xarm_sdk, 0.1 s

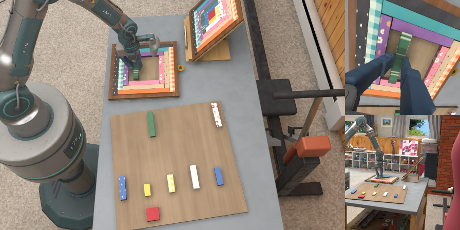R 353 364 40, 7 6 -100, 98 20 8, 20. Base. Camera 693 -458 1163, -12 47 -88, 98 18 -4
arm.set_servo_cartesian([353.4, 363.9, 39.8, 175.3, -2.6, 101.7])
arm.set_gripper_position(191)
base.move(0.0, 0.0, 0.0)

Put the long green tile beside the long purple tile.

arm.set_servo_cartesian([352.8, 363.1, 33.6, 175.1, -2.6, 101.7])
arm.set_gripper_position(118)
